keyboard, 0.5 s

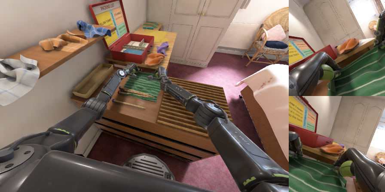R 95 486 645, -25 72 65, 24 -60 76, 0, tips 14 42 125, 21 51 126, 4 49 126, -12 47 122, -27 49 109. L -61 502 703, 37 77 51, -24 61 -75, 0, tips 14 -41 125, 22 -51 126, 4 -50 125, -13 -47 122, -27 -49 109. Base. Head 12 50. Camera 1234, 0 77 64, 100 0 0

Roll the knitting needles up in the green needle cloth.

R> f7 w3 i1 q1 j1 L> d3 f16 w7 i1
